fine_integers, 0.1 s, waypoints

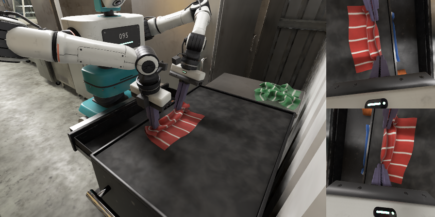R 432 -143 989, -10 21 -97, 99 0 -10, 2. L 432 9 992, -10 -21 -97, -99 0 11, 3. Base. Camera 780 -538 1382, -52 67 -53, 79 61 0
43193,-14335,98921,-20773,-20459,-1120,226,43239,919,99152,20713,-20512,1076,258,0,0,0

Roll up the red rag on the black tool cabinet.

41395,-14468,100421,-19809,-18935,1531,0,41441,786,100652,19686,-18906,-1524,548,36,0,-1
